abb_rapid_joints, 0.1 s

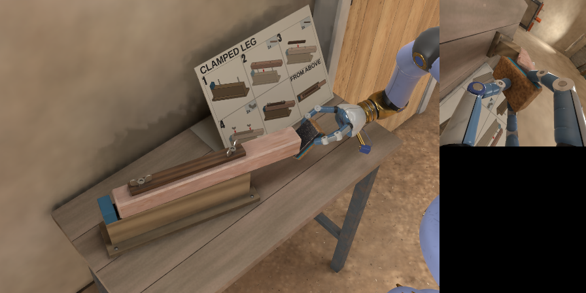R joints 11 70 -17 95 -83 -97 17, 566 48 123, 35 93 -13, 4 12 99, 41, tips 0 -12 145, 33 16 145, -32 16 146. Torso joints 583. Base. Camera 76 853 1153, 47 -45 -76, -70 -71 -1
MoveAbsJ [10.5,70.1,-16.9,94.6,-83.4,-96.6,17.2], vmax, fine, tool0;
g_MoveTo 40.6;
Set_thumb [0.0,-12.2,144.5];
Set_index [33.0,16.4,145.4];
Set_middle [-31.9,16.0,145.7];
Set_torso [583.4];
Set_base [0.0,0.0,0.0];

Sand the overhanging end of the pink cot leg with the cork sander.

MoveAbsJ [9.1,73.2,-14.8,92.3,-81.3,-94.8,16.7], vmax, fine, tool0;
g_MoveTo 25.8;
Set_thumb [0.0,-8.4,142.6];
Set_index [-6.6,8.9,127.0];
Set_middle [8.2,8.7,125.9];
